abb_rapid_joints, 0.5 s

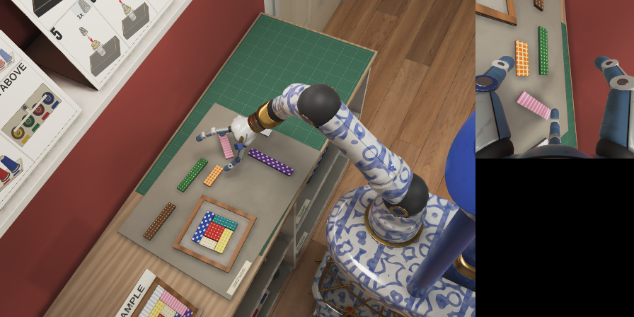R joints -3 41 -24 114 -71 -54 99, 630 9 100, 65 49 -58, 75 -52 41, 134, tips 0 -75 146, 65 37 147, -65 37 147. Torso joints 510. Base. Camera 60 632 1447, 31 -39 -86, -87 -49 -9
MoveAbsJ [-3.5,40.6,-23.5,113.6,-71.3,-54.3,99.4], vmax, fine, tool0;
g_MoveTo 134.4;
Set_thumb [0.0,-75.5,146.2];
Set_index [65.1,37.4,146.6];
Set_middle [-65.0,37.4,146.6];
Set_torso [510.0];
Set_base [0.0,0.0,0.0];

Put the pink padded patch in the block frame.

MoveAbsJ [6.0,50.6,-25.3,98.4,-84.7,-66.0,102.6], vmax, fine, tool0;
g_MoveTo 134.6;
Set_thumb [0.0,-76.3,146.2];
Set_index [65.3,37.2,146.6];
